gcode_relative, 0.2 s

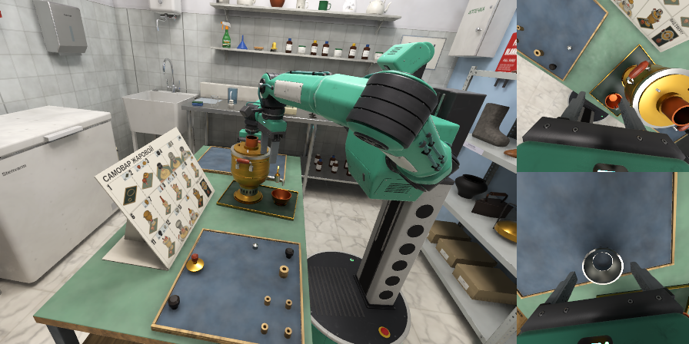R 563 -235 90, 0 0 -100, -98 21 0, 102. L 505 139 252, 0 -1 -100, 35 -94 1, 65. Base. Camera 557 852 541, -3 -90 -44, -100 0 8

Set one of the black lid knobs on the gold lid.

T1 G91 G1 X0.0 Y0.4 Z0.1
T2 G91 G1 X-17.8 Y44.8 Z-26.9 A0.3 B0.1 C0.4 S65.5
